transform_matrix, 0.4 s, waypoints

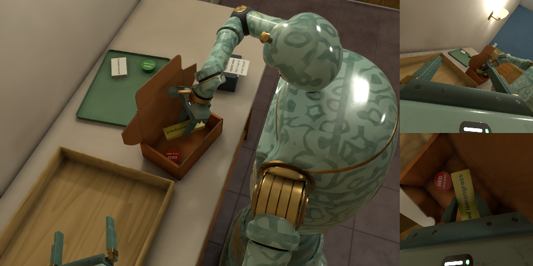R 400 -54 70, 30 28 -91, 68 -74 0, 40. L 443 410 268, 48 -87 -7, -83 -48 29, 110. Base. Camera 107 622 1071, 19 -55 -82, -94 -34 0
right matrix: 0.671 0.678 0.302 0.400 0.618 -0.735 0.279 -0.054 0.411 -0.001 -0.912 0.070; gripper: 0.040
left matrix: 0.283 -0.829 0.483 0.443 0.079 -0.481 -0.873 0.410 0.956 0.285 -0.070 0.268; gripper: 0.110
base: 0.000 0.000 0.000

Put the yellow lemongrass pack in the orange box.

right matrix: 0.671 0.678 0.300 0.399 0.618 -0.735 0.278 -0.054 0.409 -0.001 -0.912 0.024; gripper: 0.037
